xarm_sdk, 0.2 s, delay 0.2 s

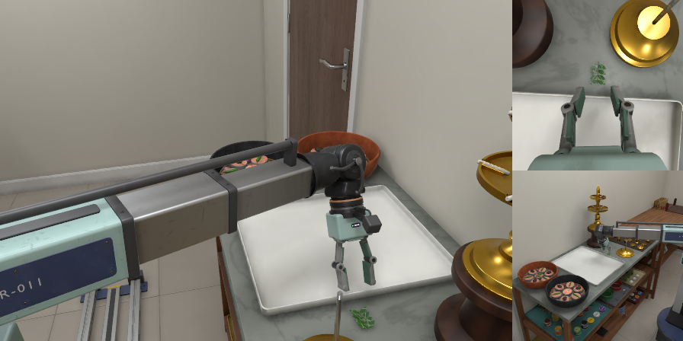R 231 -682 64, -47 0 -88, -9 100 4, 44. Base. Camera -326 -384 647, 86 -17 -48, -21 -98 -3
arm.set_servo_cartesian([231.2, -682.4, 64.1, 177.2, -27.9, -173.6])
arm.set_gripper_position(390)
base.move(0.0, 0.0, 0.0)

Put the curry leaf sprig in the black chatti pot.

arm.set_servo_cartesian([202.1, -682.0, 64.2, 180.2, -30.1, -179.9])
base.move(-0.1, 0.0, 0.0)
